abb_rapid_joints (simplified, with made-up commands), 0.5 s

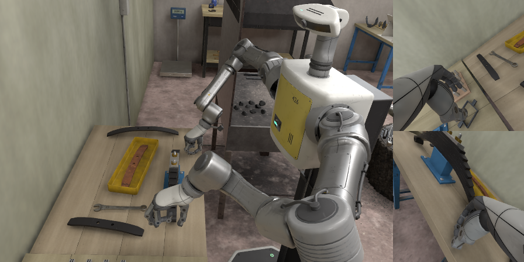R joints -12 87 -36 113 -149 15 -137, 337 -449 3, 0 0 -100, 96 28 0, 3, tips 17 37 122, 19 65 123, 7 47 72, -11 44 64. L joints 73 72 -95 138 30 -63 92, 542 194 233, 0 0 -100, -98 18 0, 50, tips 13 -17 134, 26 -84 135, 7 -84 135, -11 -44 72. Torso joints 814. Base. Camera 624 850 939, -19 -83 -52, -98 19 5
T_ROB_R: MoveAbsJ [-11.8,87.4,-36.0,112.7,-148.9,14.6,-136.6], v10, fine, tool0;
T_ROB_R: g_MoveTo 3.2;
T_ROB_R: Set_thumb [17.4,36.7,121.9];
T_ROB_R: Set_index [18.8,65.3,123.2];
T_ROB_R: Set_middle [7.0,46.9,71.7];
T_ROB_R: Set_ring [-10.5,43.6,63.9];
T_ROB_L: MoveAbsJ [73.1,72.1,-94.9,138.4,30.4,-63.1,91.6], v10, fine, tool0;
T_ROB_L: g_MoveTo 50.5;
T_ROB_L: Set_thumb [13.1,-17.3,133.7];
T_ROB_L: Set_index [26.0,-83.8,135.4];
T_ROB_L: Set_middle [7.4,-84.1,135.4];
T_ROB_L: Set_ring [-10.8,-43.8,71.6];
Set_torso [813.8];
Set_base [0.0,0.0,0.0];

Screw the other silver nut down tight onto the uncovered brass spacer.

T_ROB_R: MoveAbsJ [-13.0,90.1,-33.8,115.6,-148.0,15.6,-135.1], v50, fine, tool0;
T_ROB_R: g_MoveTo 0.0;
T_ROB_R: Set_thumb [17.3,41.5,120.2];
T_ROB_R: Set_index [18.6,61.4,121.4];
T_ROB_R: Set_middle [7.1,47.7,69.6];
T_ROB_R: Set_ring [-10.5,44.6,62.9];
T_ROB_L: Set_thumb [12.5,-16.6,133.8];
T_ROB_L: Set_index [26.2,-84.4,135.4];
T_ROB_L: Set_middle [7.2,-84.8,135.4];
T_ROB_L: Set_ring [-10.8,-43.8,71.5];
